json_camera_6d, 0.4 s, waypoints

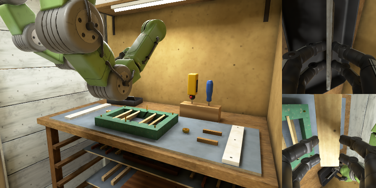R -103 -78 819, -60 63 49, -62 -76 22, 31, tips 18 -23 146, 18 24 146, -18 24 146, -18 -23 146. L -119 15 1256, 22 76 61, 36 -65 67, 3, tips 18 10 146, 18 -9 145, -18 -9 145, -18 10 146. Base. Camera 310, -1 -98 -20
{"right": {"position": [-0.103, -0.078, 0.819], "rotation": [-0.513, 0.171, -0.841, -0.617, -0.755, 0.222], "gripper": 0.031, "thumb": [0.018, -0.023, 0.146], "index": [0.018, 0.024, 0.146], "middle": [-0.018, 0.024, 0.146], "ring": [-0.018, -0.023, 0.146]}, "left": {"position": [-0.119, 0.015, 1.256], "rotation": [-0.907, -0.073, 0.414, 0.359, -0.646, 0.673], "gripper": 0.003, "thumb": [0.018, 0.010, 0.146], "index": [0.018, -0.009, 0.145], "middle": [-0.018, -0.009, 0.145], "ring": [-0.018, 0.010, 0.146]}, "base": [0.000, 0.000, 0.000]}

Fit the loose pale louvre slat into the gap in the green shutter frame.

{"right": {"position": [-0.103, -0.077, 0.819], "rotation": [-0.513, 0.171, -0.841, -0.616, -0.755, 0.222], "gripper": 0.016, "thumb": [0.018, -0.012, 0.142], "index": [0.018, 0.008, 0.141], "middle": [-0.018, 0.008, 0.141], "ring": [-0.018, -0.007, 0.141]}, "left": {"position": [-0.117, 0.029, 1.263], "rotation": [-0.904, -0.074, 0.422, 0.366, -0.645, 0.671], "gripper": 0.000, "thumb": [0.018, 0.007, 0.145], "index": [0.018, -0.005, 0.144], "middle": [-0.018, -0.006, 0.144], "ring": [-0.018, 0.006, 0.145]}, "base": [-0.001, 0.000, 0.000]}
